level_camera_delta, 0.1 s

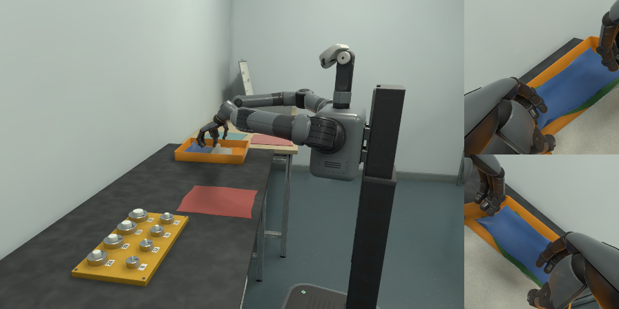R -66 440 1857, -2 100 -9, -100 -2 2, 37, tips 17 20 123, 26 73 125, 6 73 125, -15 74 121. L -110 439 1694, 1 100 10, 97 2 -25, 37, tips 17 -20 123, 26 -74 125, 6 -74 124, -15 -74 121. Base. Camera 523, 0 28 96, 100 -2 0

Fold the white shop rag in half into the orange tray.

R500483498500500500504t500498500i500502500m500502500r500502500 L503483496500500500504t500503500i500499500m500499500r500499500 B500500500
